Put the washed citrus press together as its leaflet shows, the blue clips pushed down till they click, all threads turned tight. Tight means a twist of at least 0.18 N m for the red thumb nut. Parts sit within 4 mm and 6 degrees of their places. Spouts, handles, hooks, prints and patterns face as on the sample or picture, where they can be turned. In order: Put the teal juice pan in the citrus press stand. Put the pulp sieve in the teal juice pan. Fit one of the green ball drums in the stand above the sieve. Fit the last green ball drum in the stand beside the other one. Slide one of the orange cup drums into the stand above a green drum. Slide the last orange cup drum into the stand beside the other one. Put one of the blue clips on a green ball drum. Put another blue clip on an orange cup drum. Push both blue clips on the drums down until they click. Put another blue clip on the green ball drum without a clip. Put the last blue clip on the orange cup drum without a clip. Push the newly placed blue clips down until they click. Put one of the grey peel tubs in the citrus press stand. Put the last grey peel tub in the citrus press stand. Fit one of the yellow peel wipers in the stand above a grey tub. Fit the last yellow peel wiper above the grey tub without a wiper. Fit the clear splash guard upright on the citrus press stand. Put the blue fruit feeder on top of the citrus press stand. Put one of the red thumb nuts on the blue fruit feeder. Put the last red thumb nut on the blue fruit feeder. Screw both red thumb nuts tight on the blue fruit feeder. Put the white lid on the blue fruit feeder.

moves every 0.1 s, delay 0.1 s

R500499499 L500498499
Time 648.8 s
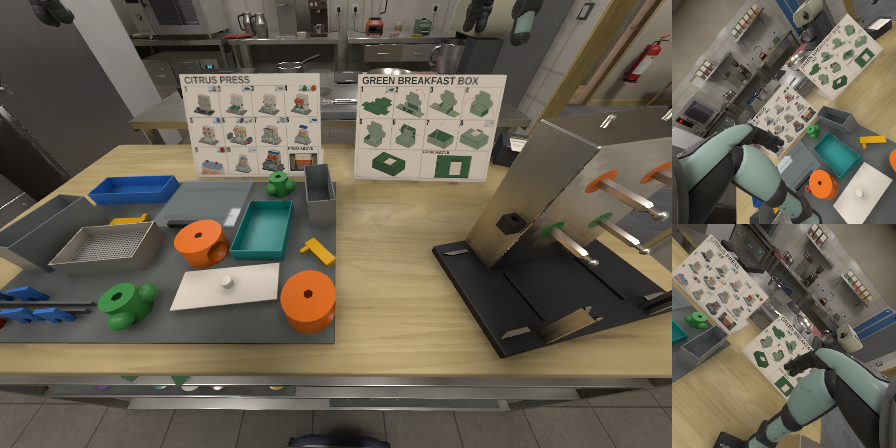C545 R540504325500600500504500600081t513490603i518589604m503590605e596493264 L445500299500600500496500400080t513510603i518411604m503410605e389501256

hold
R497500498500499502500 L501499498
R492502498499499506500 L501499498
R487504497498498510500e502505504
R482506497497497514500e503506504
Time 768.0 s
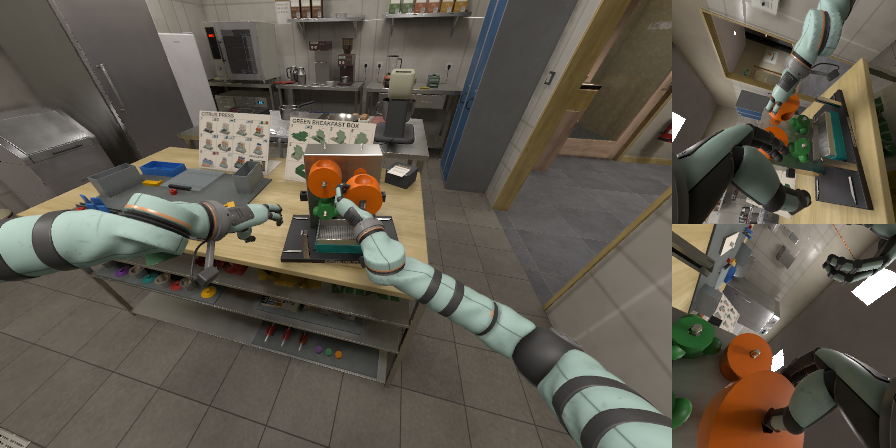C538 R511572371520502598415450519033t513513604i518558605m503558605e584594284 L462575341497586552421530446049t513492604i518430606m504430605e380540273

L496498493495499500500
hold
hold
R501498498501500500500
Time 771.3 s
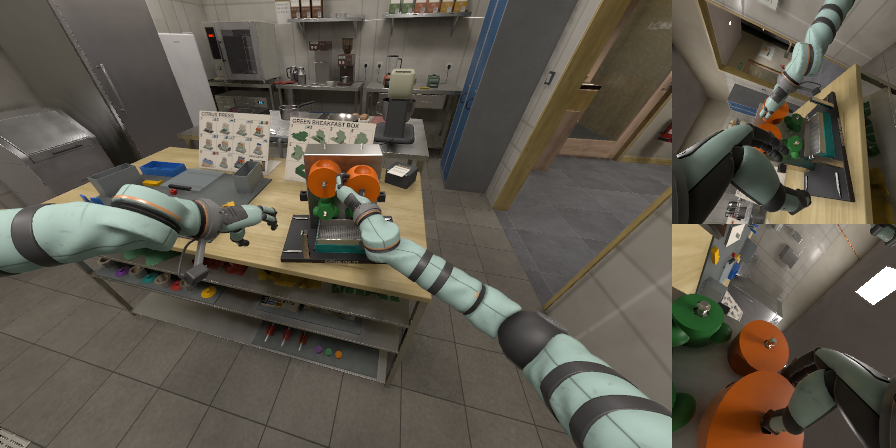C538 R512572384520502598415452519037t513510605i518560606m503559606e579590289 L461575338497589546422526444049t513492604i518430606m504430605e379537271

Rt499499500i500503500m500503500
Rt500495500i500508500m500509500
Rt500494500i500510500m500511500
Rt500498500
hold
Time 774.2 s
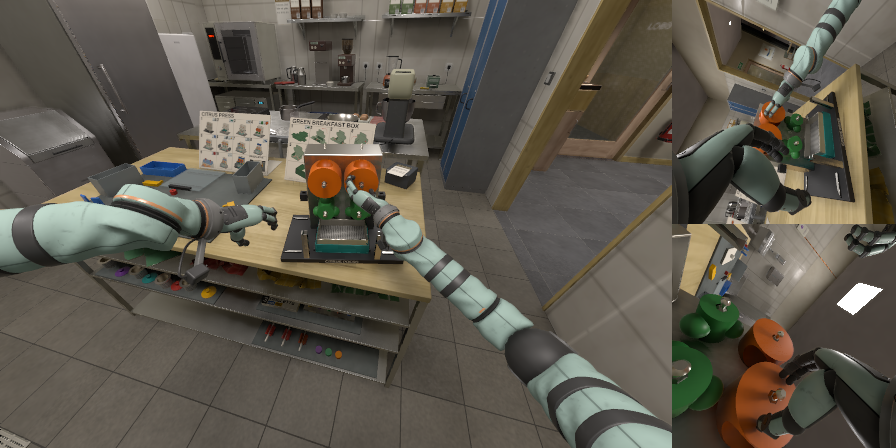C538 R519576387503500600413451503051t513508605i517572606m503572605e582595285 L461575339497589546422526443049t513492604i518430606m504430605e379537272

R506496468495501501500t500498500i501500500m501500500
R510495467490501502500i500503500m500502500
R515496471486502503500
R518497474483502503500
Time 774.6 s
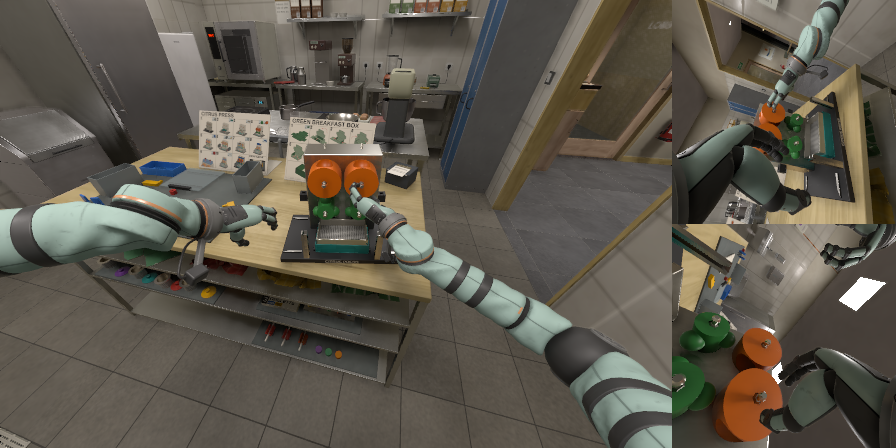C538 R521575375504508600414450508045t513512605i518569605m504570605e596589282 L461575338497589546422526444049t513492604i518430606m504430605e379537271

R518497475482502503500
R518496476482502503500e526465495
R519495476481503503500
R519495475481503503500
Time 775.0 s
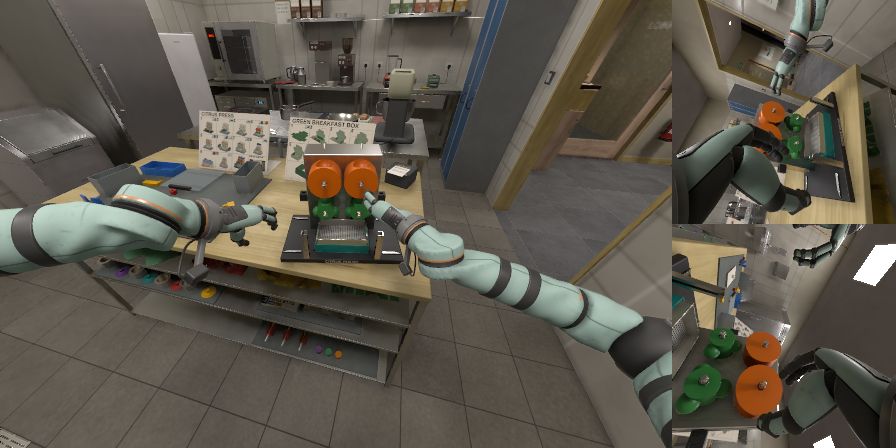C538 R529576364507534594417450524050t513508605i518571605m503571605e609575279 L461575339497589546422526444049t513492604i518430606m504430605e379537271

R518496475482502503500
R518496476482502503500
R518496476482503503500
R518496476482503503500
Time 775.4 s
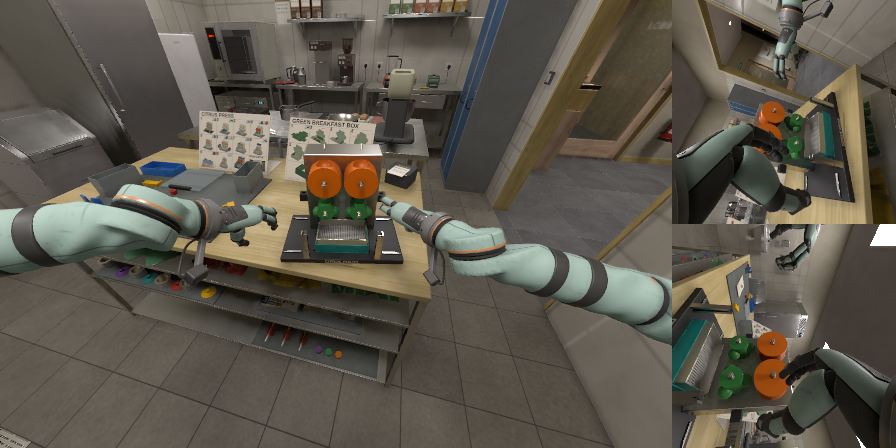C538 R537575353508559581420456540050t513508605i518571605m503571605e618562275 L461575339497589546422526444049t513492604i518430606m504430605e379537271

R519496477482502503500
R519496477482502503500
R518496477482503503500
R516497480484503503500
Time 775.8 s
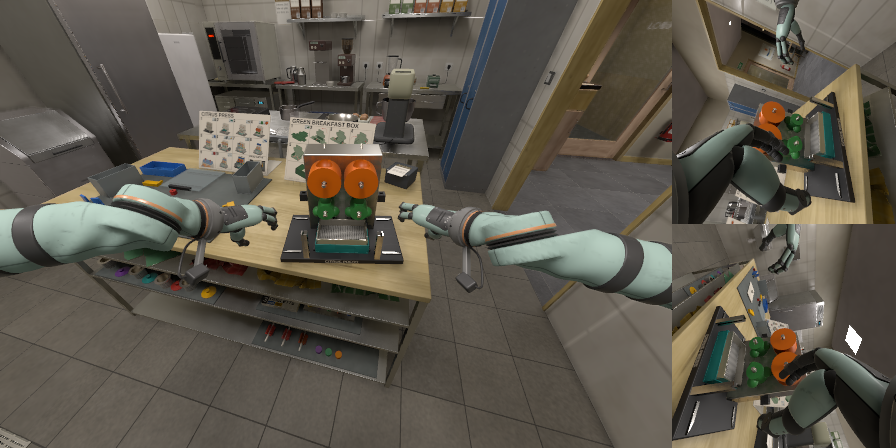C538 R545575342508578562424465554050t513508605i518571605m503571605e624549267 L461575339497589546422526444049t513492604i518430606m504430605e379537271

R512497484488502502500
R507498490492501501500
hold
hold
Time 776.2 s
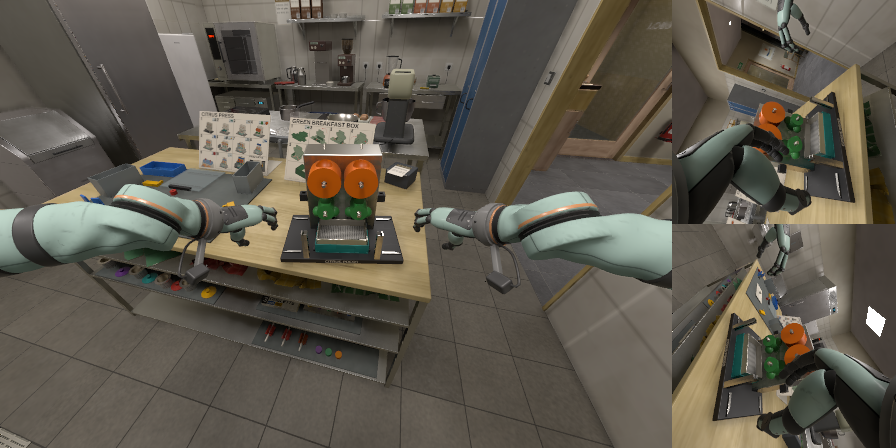C538 R550575335507589546427473562050t513508605i518571605m503571605e627541261 L461575339496589546422526444049t513492604i518430606m504430605e379537272

R500499499
hold
B500501500
B501505500
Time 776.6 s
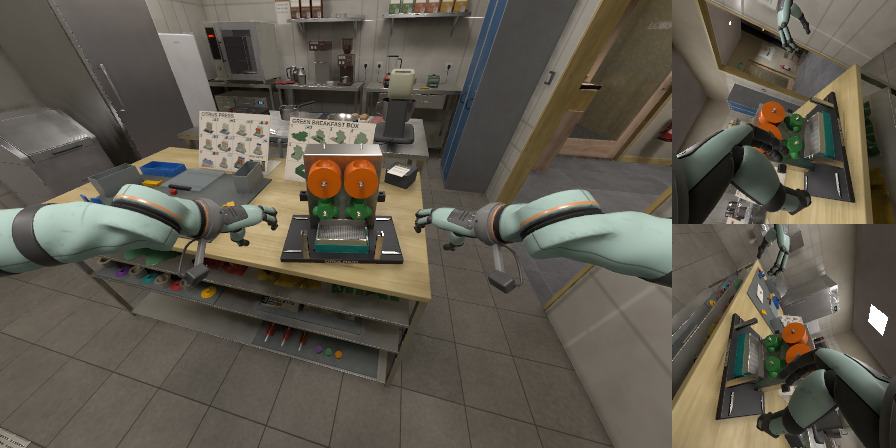C538 R551575335507589545427474563050t513508605i518571605m503571605e627541261 L461575339496589546422526444049t513492604i518430606m504430605e379537271

B503510500
B505515500
R496498500500500500500 B506520500
B508525501
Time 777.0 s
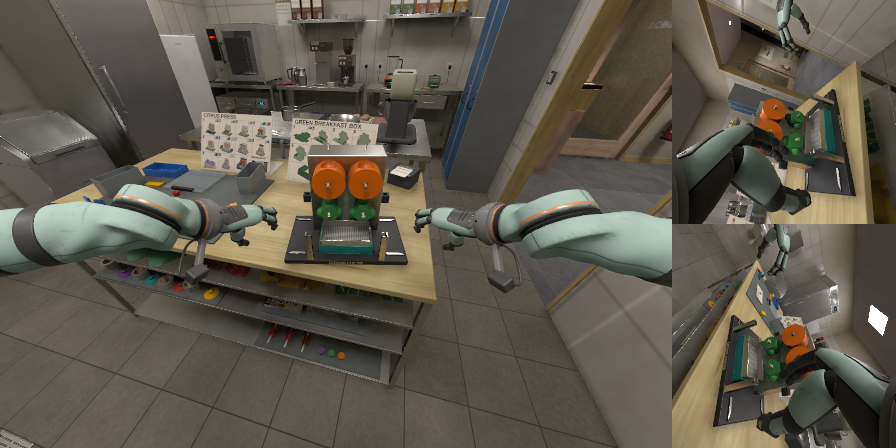C538 R550575335506589545427473563050t513508605i518571605m503571605e627541261 L460575339496589546422526443049t513492604i518430606m504430605e379537272

B509530501
B510534500
B512538500
B513543501
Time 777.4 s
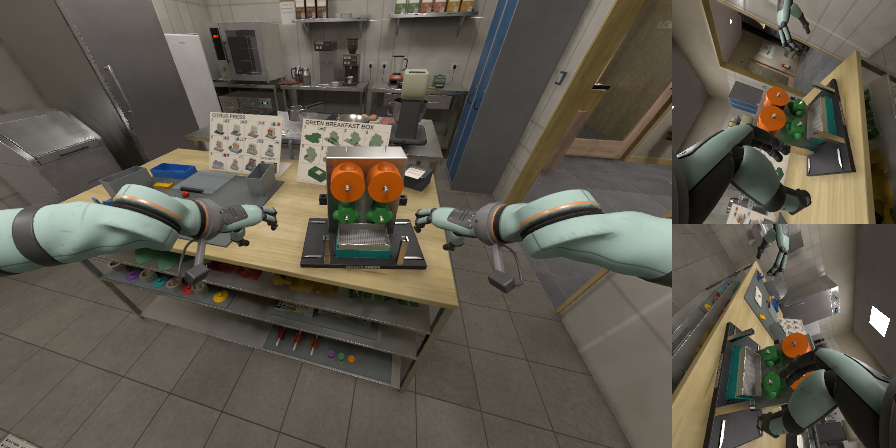C538 R550575335506589545427473563050t513508605i518571605m503571605e628541260 L461575339496589546422526443049t513492604i518430606m504430605e380537271

B514547501
B516551501
B517554501
B517557500
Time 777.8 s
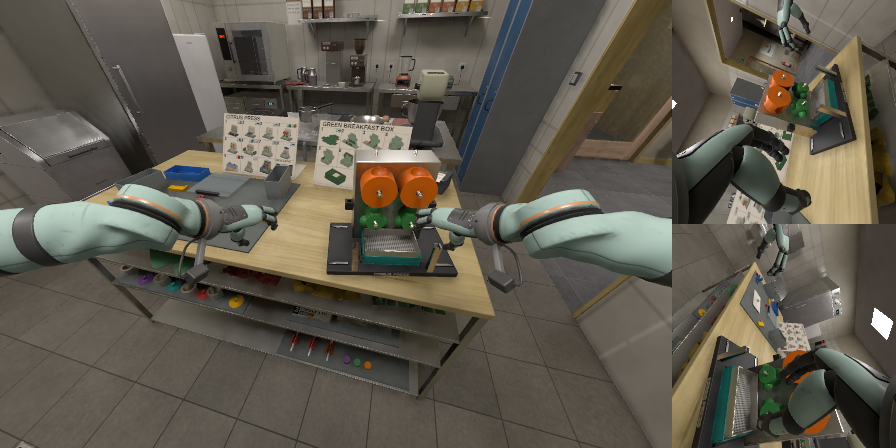C538 R550575335506589545427473563050t513508605i518571605m503571605e629541260 L461575339496589546422526443049t513492604i518430606m504430605e381537271

B518560500
B519562501
B520564501
B520567501
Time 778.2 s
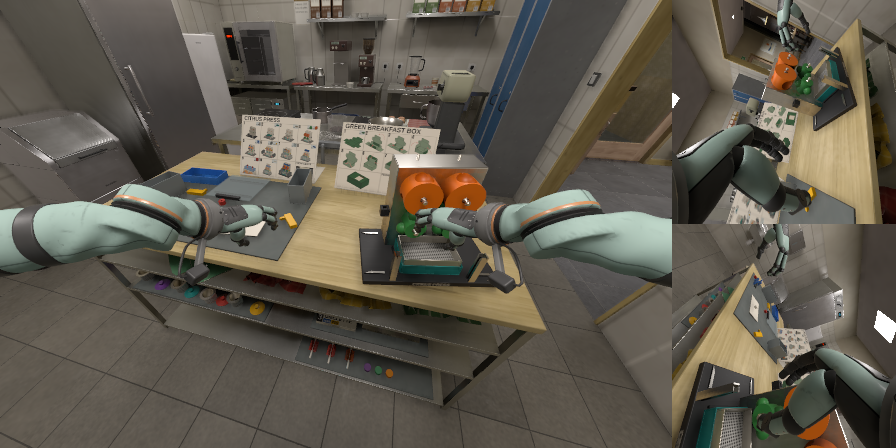C538 R550575335506589545427473563050t513508605i518571605m503571605e630541260 L461575339496589546422526444049t513492604i518430606m504430605e382537271

B521568501
B521569501
B521570501
B521570501
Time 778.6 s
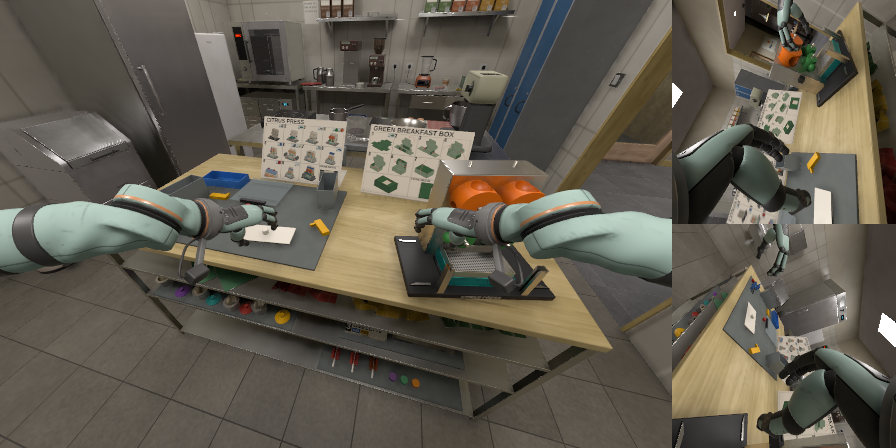C538 R550575335506589545427473563050t513508605i518571605m503571605e631541259 L461575339496589546422526443049t513492604i518430606m504430605e382537270

B521570501
R500499499 B521569501
B521568501
B521567501
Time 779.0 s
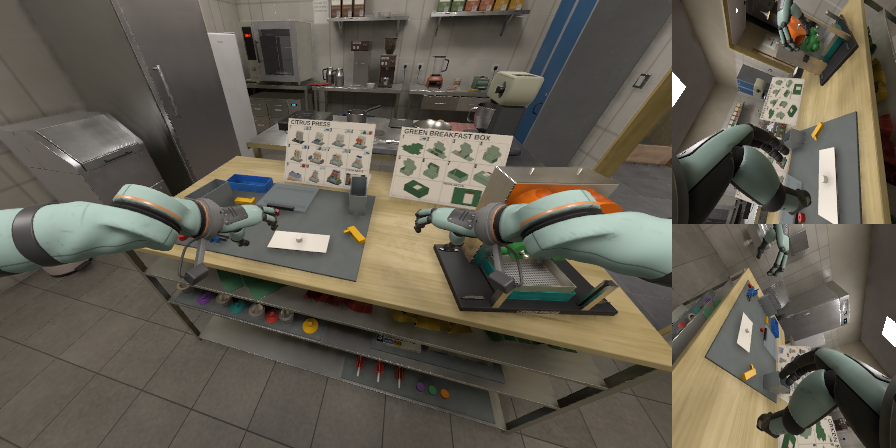C538 R551575335506589545427473563050t513508605i518571605m503571605e631541259 L461575339497589546422526444049t513492604i518430606m504430605e383537270

B520566501
B519564501
B519562501
B518559501
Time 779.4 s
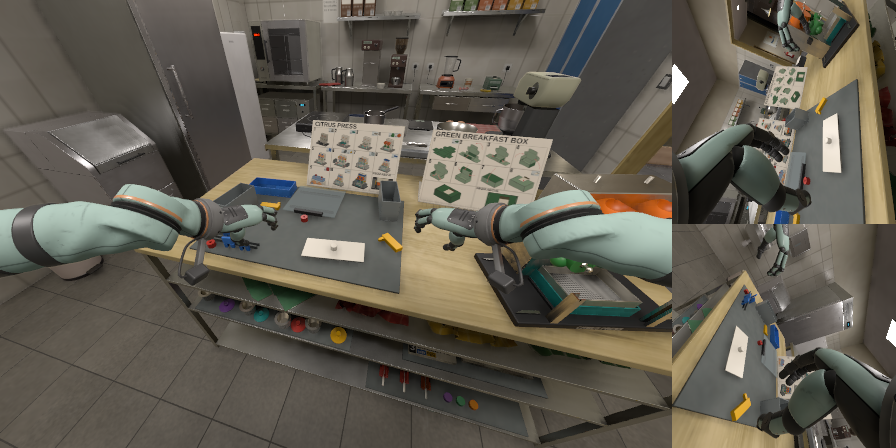C538 R551575335506589545427474563050t513508605i518571605m503571605e631541259 L461575339497589546422526443049t513492604i518430606m504430605e382537270

B517556501
B516553500
B515550500
B514545501
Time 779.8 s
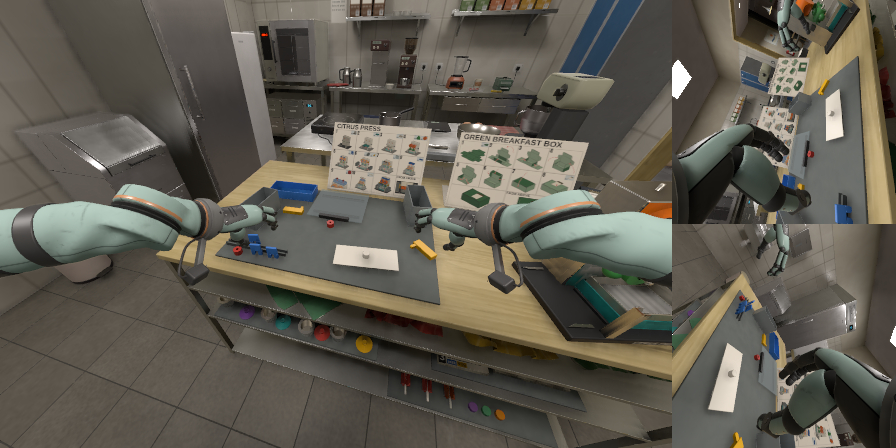C538 R551575335506589545427474563050t513508605i518571605m503571605e630541260 L461575339497589546422526444049t513492604i518430606m504430605e382537270

B513541501
L503498498500500500500 B511537500
L502498499 B510533500
B509528501
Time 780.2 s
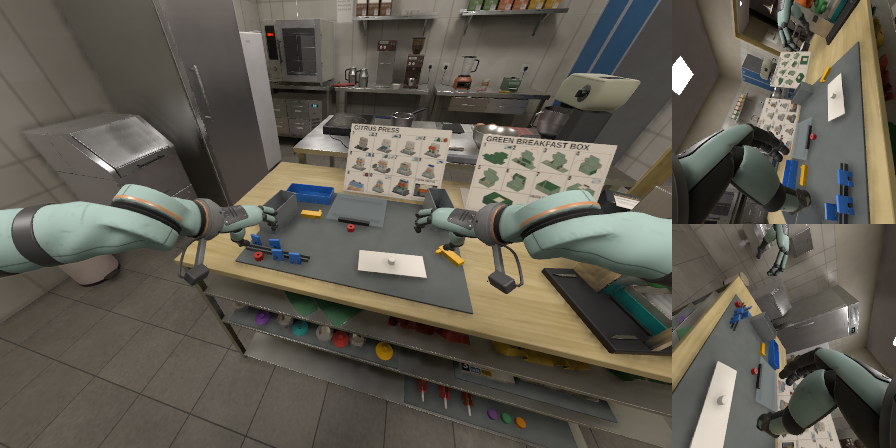C538 R551575335507589545427474563050t513508605i518571605m503571605e629541260 L461575338497589546422526443049t513492604i518430606m504430605e381537271

B507523501
B505518500
B504513500
B503508500
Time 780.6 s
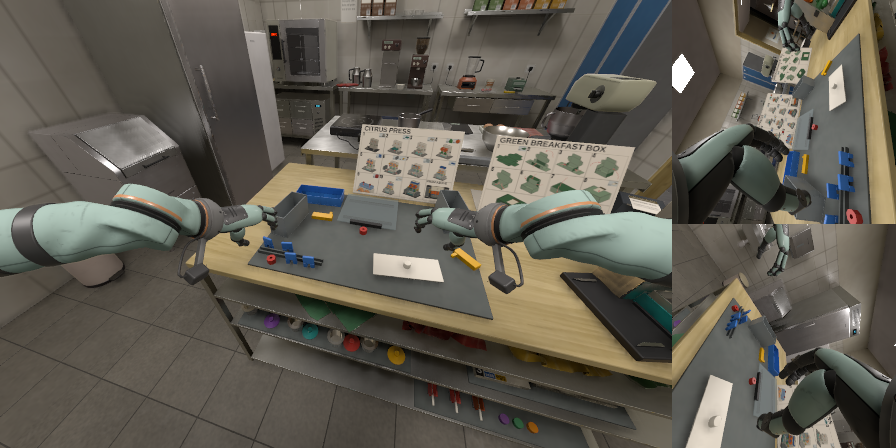C538 R551575335507589545427474563050t513508605i518571605m503571605e628541260 L461575339497589546422526443049t513492604i518430606m504430605e380537271

hold
hold
hold
hold
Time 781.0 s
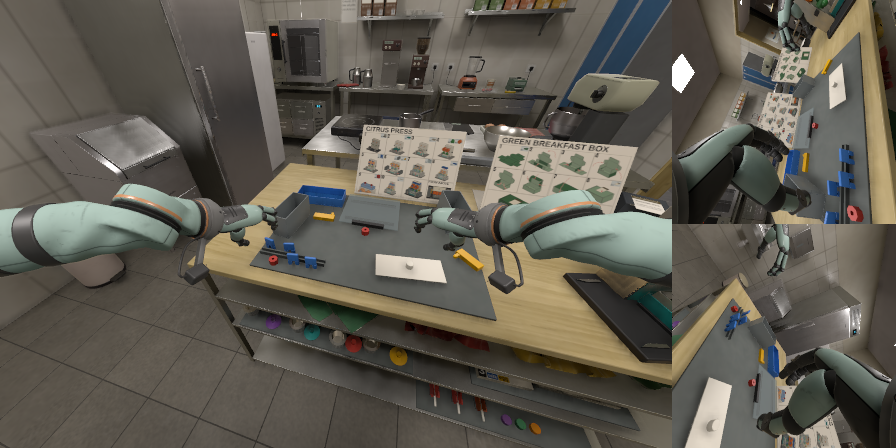C538 R551575335506589545427473563050t513508605i518571605m503571605e627541260 L461575339497589546422526444049t513492604i518430606m504430605e379537271

hold
L499499499
hold
hold
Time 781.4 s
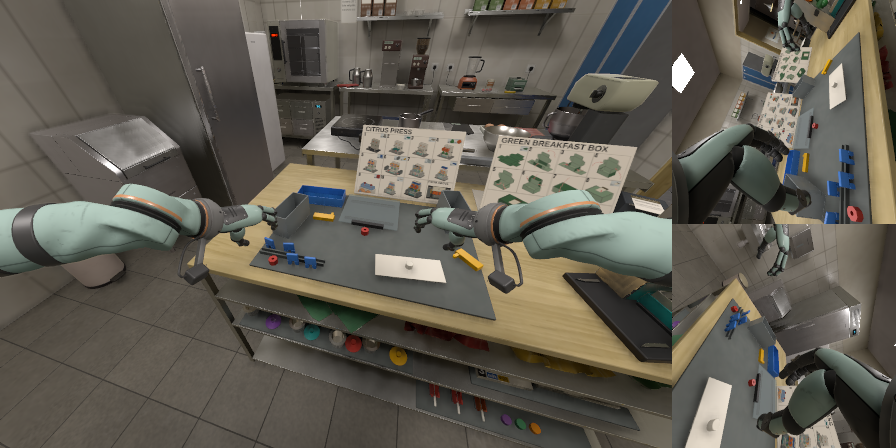C538 R550575335506589545427473563050t513508605i518571605m503571605e627541261 L461575339497589546422526443049t513492604i518430606m504430605e379537271

hold
Li500499500
Lt500505501i499494501m500510496
Lt500511501i497488500m500526483
Lt500515499i496485498m501530468
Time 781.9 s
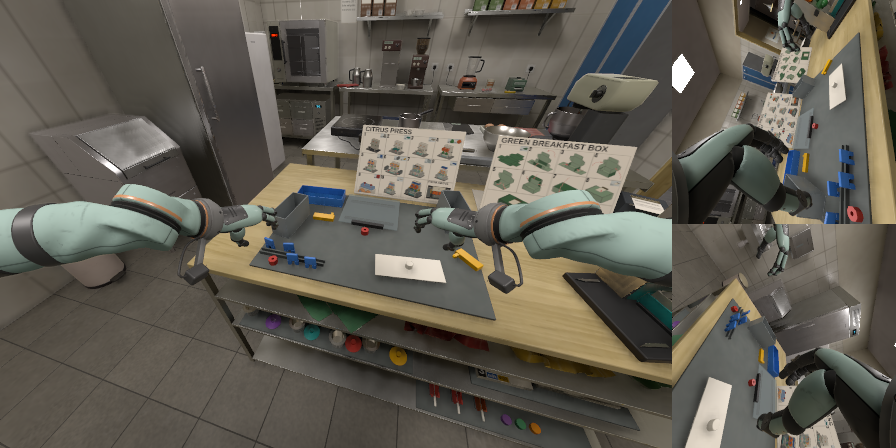C538 R550575335506589545427473563050t513508605i518571605m503571605e627541261 L461575339497589546422526443051t513495605i517425606m503436603e378537271

Lt500513498i496488497m502521466
hold
hold
Li500499500m500501495
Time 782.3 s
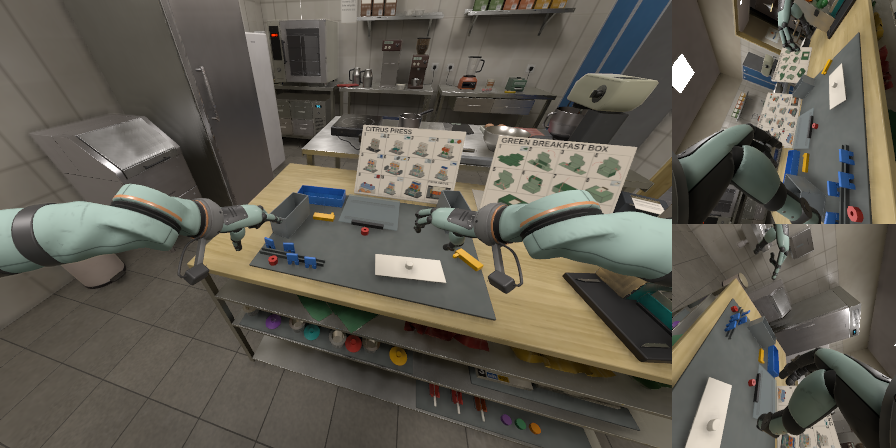C538 R550575335506589545427473563050t513508605i518571605m503571605e627541261 L461575339497589546422526443059t513509603i513412604m505463567e378537271

Lt500501500m500500496
hold
Rt500499500i500501500m500499500 Lm500500499
Rt500495501i499506501m500491498
Rt500489500i497512500m501473483
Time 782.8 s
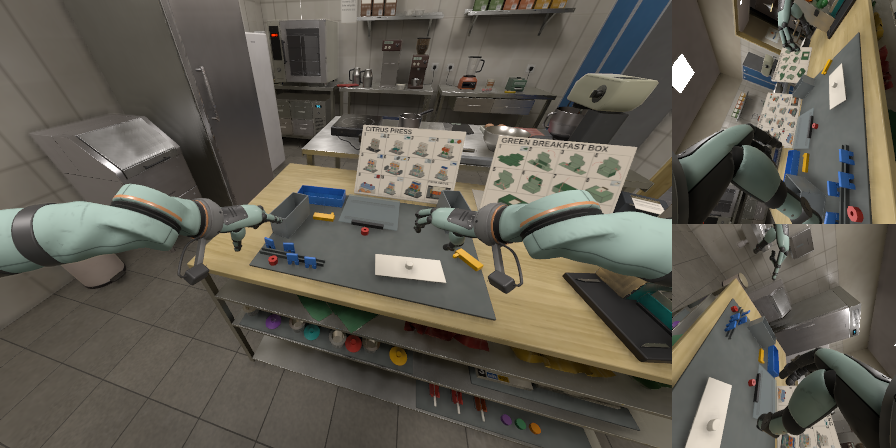C538 R550575335506589545427473563050t513508605i518571605m503571605e627541261 L461575339497589546422526443061t513511603i513411604m505463563e379537271

Rt500485499i496513499m501469467
Rt500486498i496512498m501479464
Ri498507498m500492476
Rm501498490
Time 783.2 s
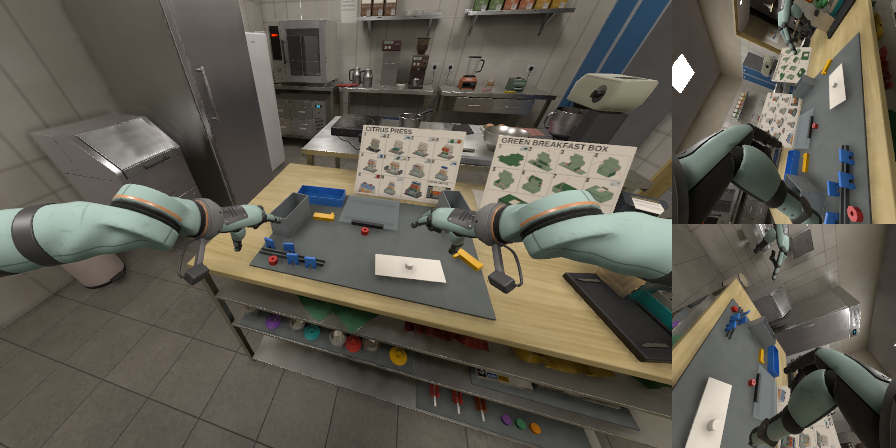C538 R550575335506589545427473563058t513492604i513587604m504538569e627541261 L461575339497589546422526443061t513510603i513411604m505463563e379537271

Rm501499496
hold
hold
R491502502501498499500t500505502i500490502 L498502504501504501500t500495501i500510501
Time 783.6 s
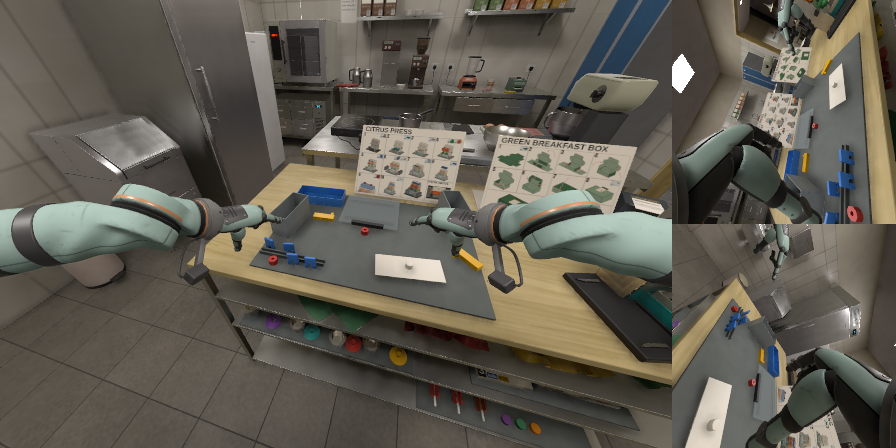C538 R550575335506589545427473563061t513489603i513589604m505537563e627541261 L461575339497589546422526443061t513510603i513411604m505463563e379537271

R481505506501496497500t500510502i500484502 L496506511502508502500t500490501i500515501
R471509511502494495500t500512501i500484501 L493510518503512504500t500488501i500515501
R463512514503492494500t500511500i500488500 L491512522504516505500t500488500i500512500
R459514514503491494500t500507499i500496500 L490513523505517504500t500488500i500506500
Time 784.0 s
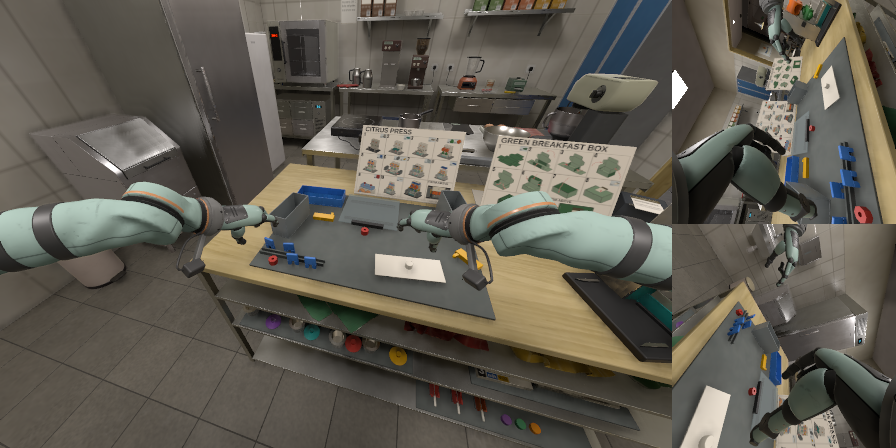C538 R541579339508588547421476557042t513500606i513572606m506536563e622545269 L459579345500587549413524456042t513500605i513427605m505463563e378539272

R458514514503491494500t500506499i500497500 L490512523506517504500t500497500i500504500
R458513514504491494500t500500499i500497500 L490512523506517505500t501487500i501514499m500500498
R459513514504491494500t501511500i501485498m500500498 L491512524506517506500t500497500i500501500m500500499
R459514514504491494500t500503500i500499500m499500500 L491512524505518505500t500501500i500499500m500500501
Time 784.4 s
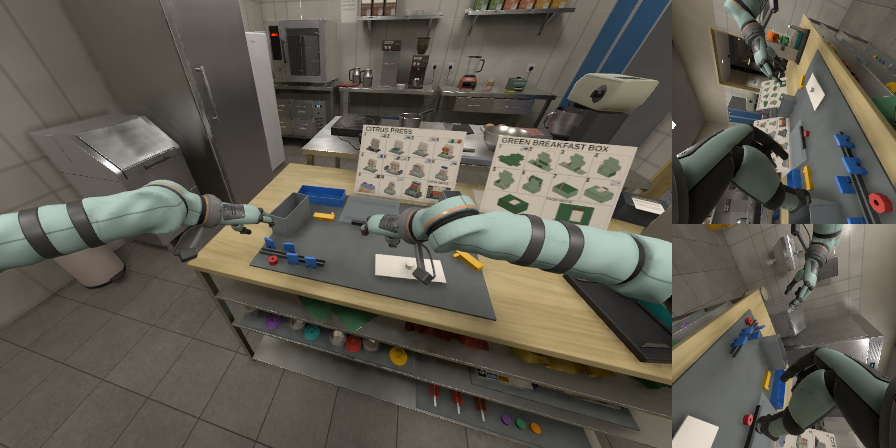C538 R523585346509585552412482544033t513506604i513567605m506536563e609553284 L455585356507584554404520482025t513488605i514438605m505463562e380542275

R459514514503491494500t500504500i499500500 L491513524505518505500t499502500i499494501m500500501
R459513515503491494500i499507501m500500501 L492513523506517505500
R459514515504491494500 L492513523506517505500t500499500
R460514514504491494500 L491512523505517505500
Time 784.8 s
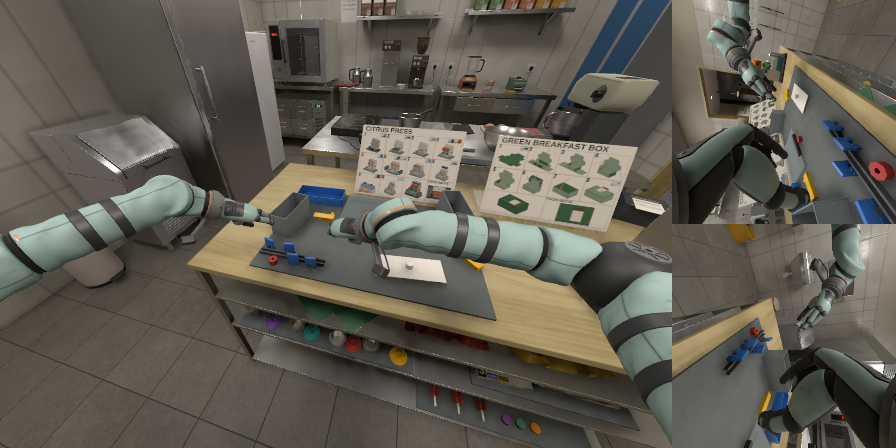C538 R504592353510581557405490531027t513511605i513566606m505536563e593557295 L451592367516580557401513509029t512490605i513432606m505463562e385554282

R461514514503491495500 L491512524505517505500
R464518513503492495500 L492514524506517506500
R469523511503493495500 L492518523506516506500
R477529508502495497500 L494527519504513505500e546519525
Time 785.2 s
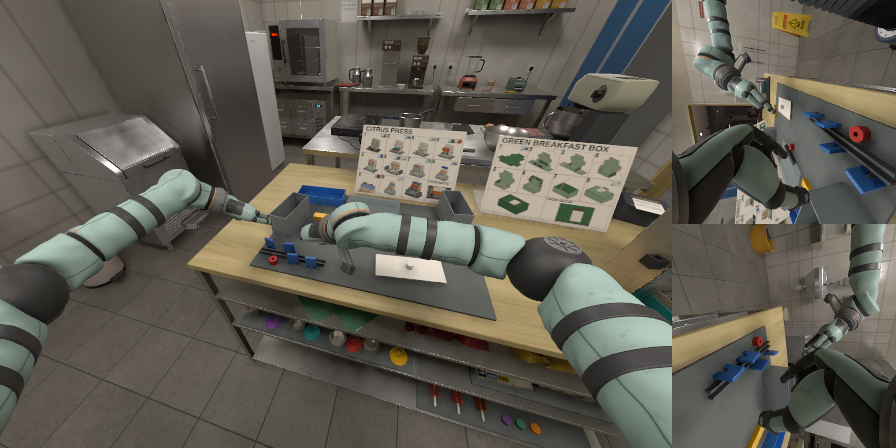C538 R487601360510578562402498519028t513511604i513567606m505536563e575560301 L447598378527577557407505536028t513489605i513432606m505463562e397562291

R487532505502497499500e480516499 L496536513503509504500e549521521
R495528502 L499536505501504502500e537514514
R499520499501499500500 L501526499500501502500e523507508
R501510498 L501513498
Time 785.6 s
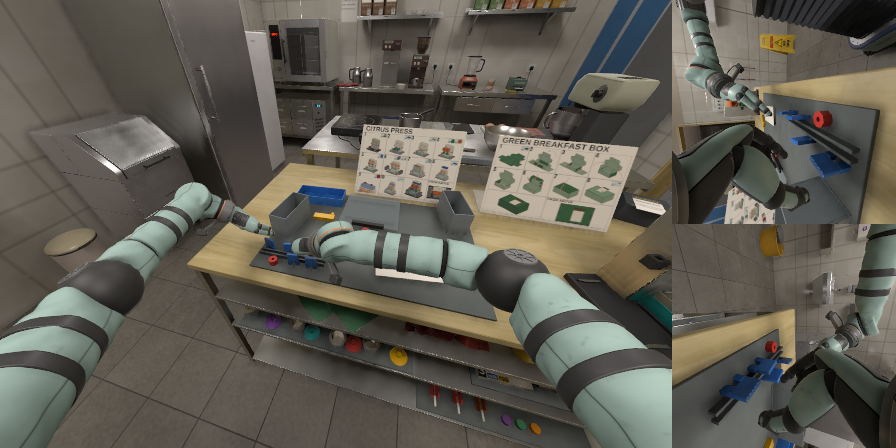C538 R481614362509577564401500515028t513511604i513567606m505536563e566566300 L446614383532577556412502548028t513489605i513432606m505463562e414569299

R501502498
hold
hold
hold
hold
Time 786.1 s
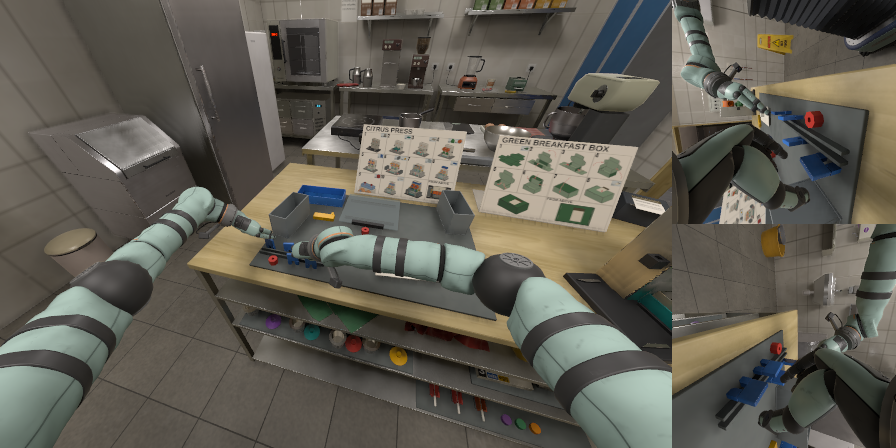C538 R481616362509576564401500514028t513511604i513567606m505536563e566568300 L446616383530577556412500547028t513489605i513432606m505463562e417570300

hold
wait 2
L501497496
hold
L501497496
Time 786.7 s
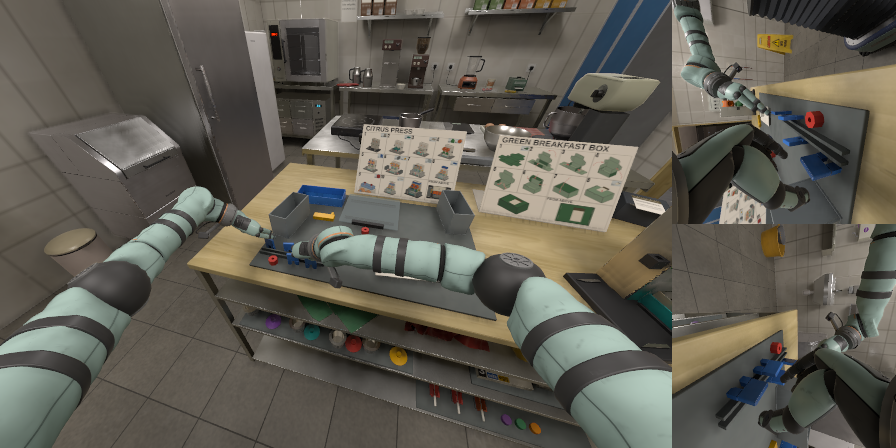C538 R481616362509576564401500514028t513511604i513567606m505536563e566568300 L446615383530577556412500547028t513489605i513432606m505463562e416570300

hold
hold
R501504499 L501504497
R501509499 L502509497501500499500
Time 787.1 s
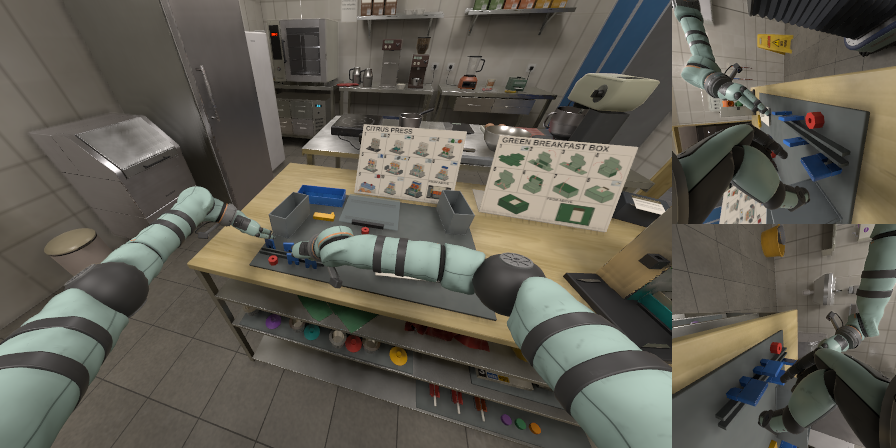C538 R481616362509576564401500514028t513511604i513567606m505536563e566568300 L446616383530577556412500547028t513489605i513432606m505463562e416570300

R501512499 L502511497
R502513499 L501512497
R501512499 L501511498
R500509498 L501509497
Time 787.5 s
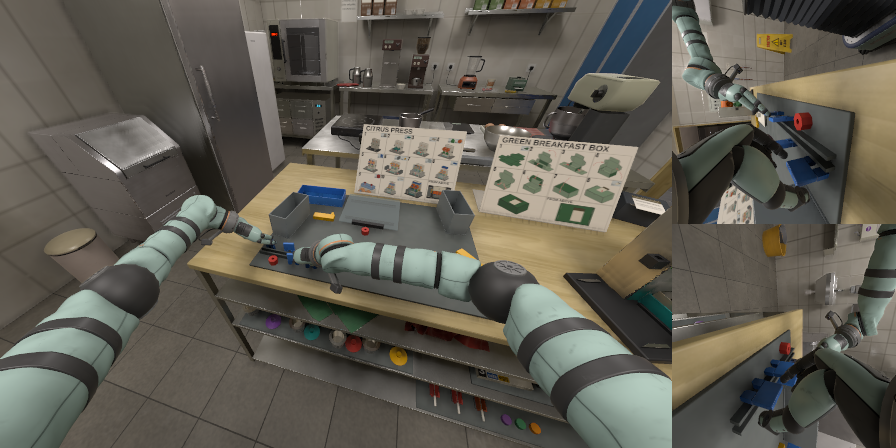C538 R482622362509576564401500514028t513511604i513567606m505536563e565572299 L446622383531576557412501547028t513489605i513432606m505463562e419572300

R501505498 L502504496500500501500
hold
hold
hold
hold
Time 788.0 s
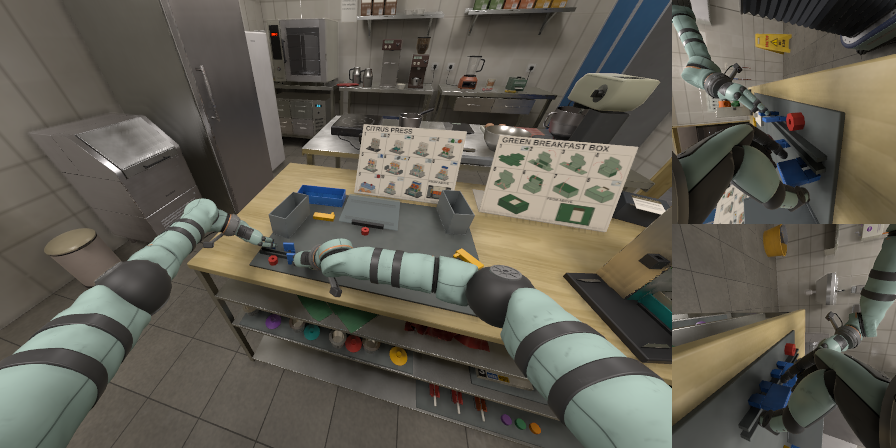C538 R481624362509576564401500514028t513511604i513567606m505536563e564574299 L446624383531576557412500547028t513489605i513432606m505463562e423572302

Rt500503500i500497500 Lt500497500i500503500
Rt500506500i500494500 Lt500495500i500506500
Lt500495500
Rt499505500i500493500 Lt500495500i500507500
Rt499504500i500493500 Lt500495500i500508500
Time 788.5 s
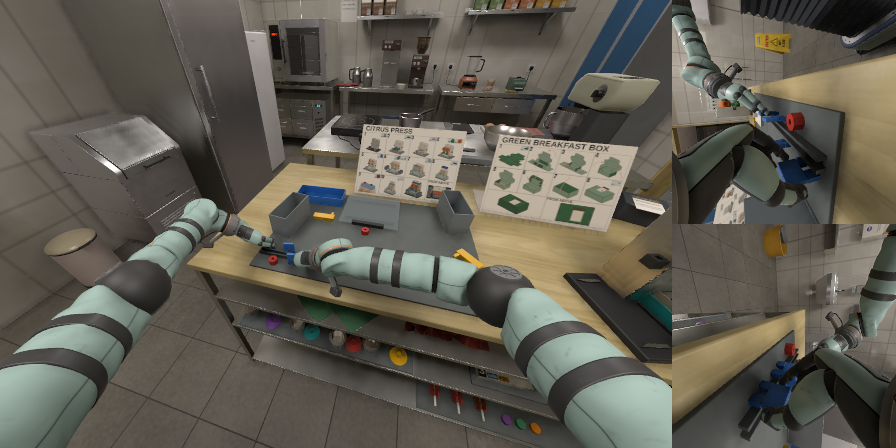C538 R481624362509576564401500514021t513516605i513562606m505536563e564574299 L446624383531576557412500547021t513485605i513438606m505463562e423572302

Rt499500500i500497499 Lt500495499i500508499
Rt501507499i501491498m500500499
Rt502515497i502485496m500500497 Lt501488497i502513496m500500498
Rt502521494i502481494 Lt502480495i503519494m500500497
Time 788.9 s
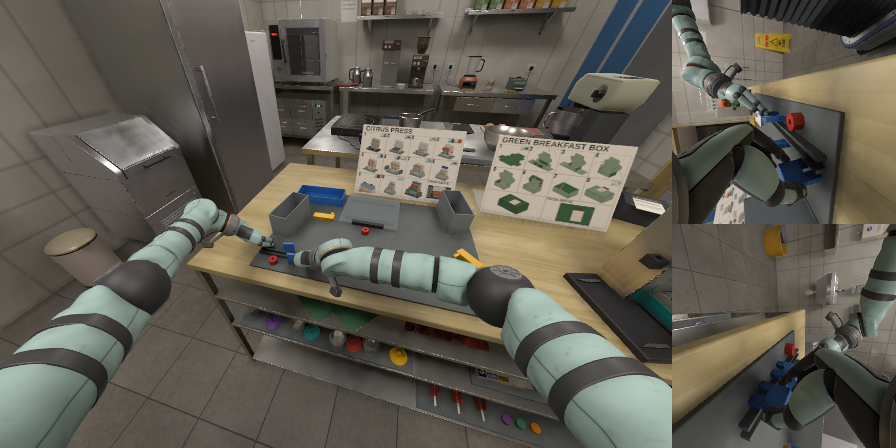C538 R481624362509576564401500514019t513516605i513559605m505537562e564574299 L446624383531576557412500547019t513484605i512441606m505463562e423572302

Rm500500497 Lt502479495i503519494
R501496499t502521494i503480494m500500497 L502496496t501479495i502519494m500500497
R501489499 L502489496
R502479498t501519495m500500497 L501480496m500500497
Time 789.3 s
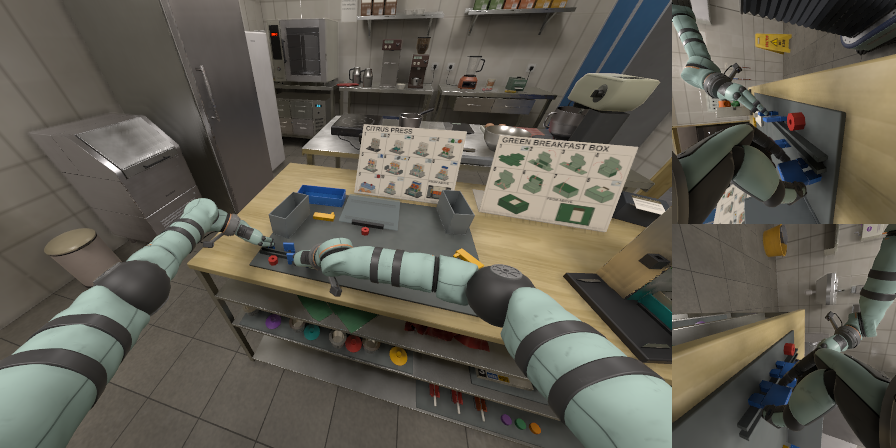C538 R481623362509576564401500514017t513518604i512559605m505537558e564573299 L446623383531576557412500547017t513483605i512442605m505463559e423572301

R503465498 L500468496
R506454496499500500500 L501458496
R520458492t501520495m500500498 L502452497m500500498
R535467487500499500500 L502450496
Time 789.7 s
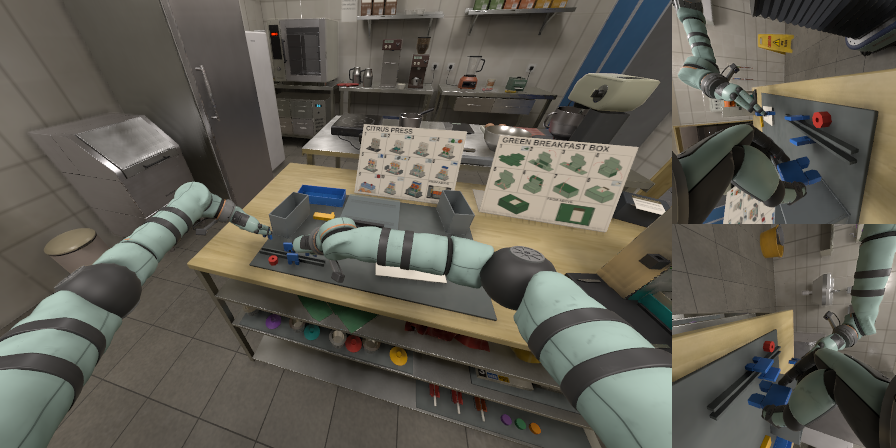C538 R484608361509577564401500514017t513518604i512559605m505537556e568565301 L446609383530577557412500547017t513483605i512442605m505463556e414570299

R545476484500498500500 L504451489500497500500
R550483482500497500500m500501498 L506454481500494500500m500500498
R551487481 L508461471500492499500e463490477
R551487481499498500500 L510466463500490499500e462489474
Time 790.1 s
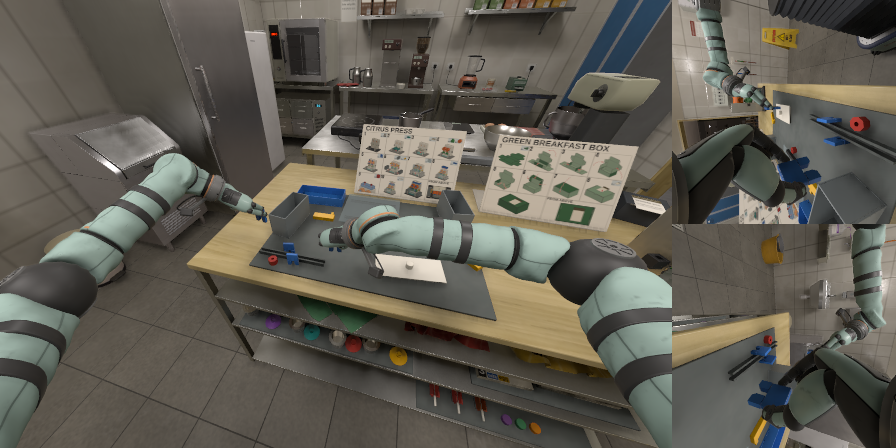C538 R503598354507576564401500511018t513518604i512559605m505537553e587558297 L447589377526577559409499541017t513483605i512442605m505463554e402564294

R551487481499498500500e545481475 L510469459500489499500
R551488482499498500500 L511470460500488499500
R552488482499498500500 L512470461500488499500
R552487482500498500500 L512470460500489499500
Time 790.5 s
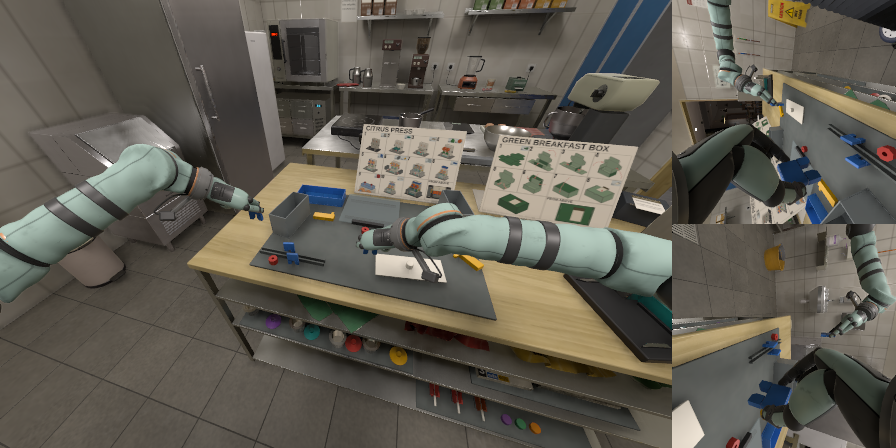C538 R525593347505577564400500508018t513518604i512559605m505538553e608550286 L451576361515576563403500524017t513483605i512442605m505463553e386558282

R551487482500498500500 L512470461499489500500
R548488483499498500500 L510472463499489500500
R539490486499498500500 L508477471500492499500
R528493490 L505484480500494499500
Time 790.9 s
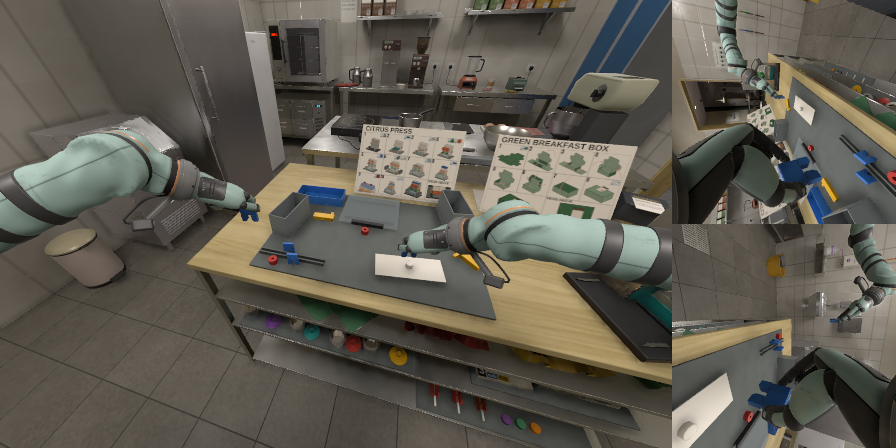C538 R547587339502577564400499504018t513518604i512559605m505538553e624540265 L455563343504576565400500506017t513483605i512442605m505463553e378545272

R515496495 L502492490
hold
hold
hold
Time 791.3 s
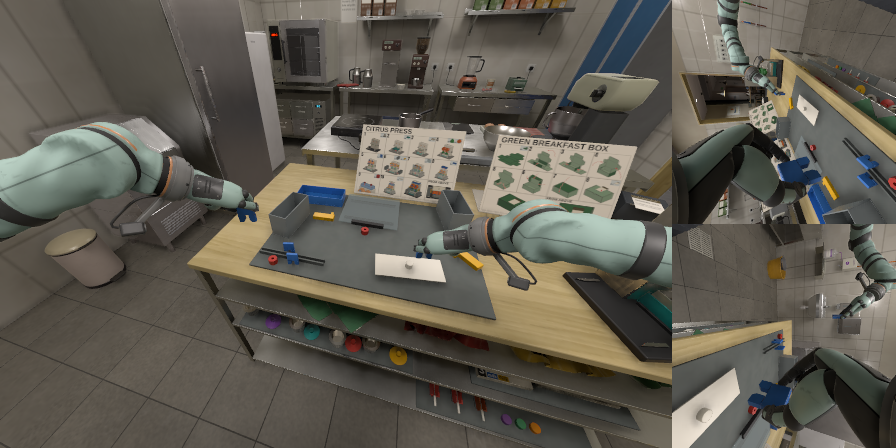C538 R551587338502577564400499504018t513518604i512559605m505538553e626539262 L456561341502576565400500504017t513483605i512442605m505463553e377543271

hold
hold
hold
hold
